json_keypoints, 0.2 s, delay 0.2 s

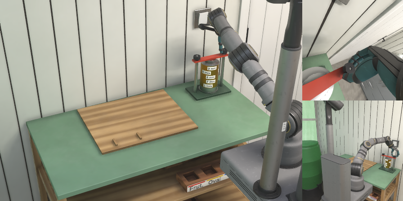R 635 -109 198, -1 0 -100, 46 -89 -1, 29, tips 12 18 104, 18 60 106, 3 59 106. Base. Camera -918 964 1096, 77 -36 -53, -42 -91 -1
{"arm": {"points": [635.7, -109.2, 318.2, 623.9, -86.9, 198.3, 646.3, -130.6, 198.1], "thumb": [12.4, 17.7, 104.4], "index": [18.1, 59.7, 105.9], "middle": [3.3, 59.1, 105.8]}, "base": [0.0, 0.0, 0.000]}

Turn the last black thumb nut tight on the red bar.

{"arm": {"points": [634.6, -108.5, 316.6, 603.6, -103.2, 196.8, 664.2, -112.2, 196.4], "thumb": [12.4, 11.7, 104.4], "index": [18.2, 66.0, 105.7], "middle": [3.3, 66.7, 104.8]}, "base": [0.0, -0.1, 0.000]}
